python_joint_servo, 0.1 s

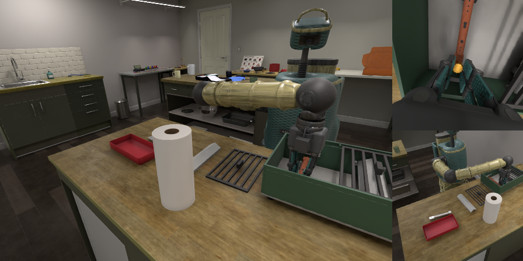R joints 105 8 94 83 104 98 -101, 714 194 95, 1 0 -100, 3 100 0, 20. Torso joints 422. Camera 1271 287 453, -69 -60 -39, -64 76 -4
arm.servo_j([1.840, 0.141, 1.646, 1.455, 1.817, 1.712, -1.767])
arm.gripper.move(0.020)
torso.move(0.422)

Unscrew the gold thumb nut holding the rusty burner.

arm.servo_j([1.814, 0.140, 1.683, 1.453, 1.801, 1.736, -2.215])
arm.gripper.move(0.000)
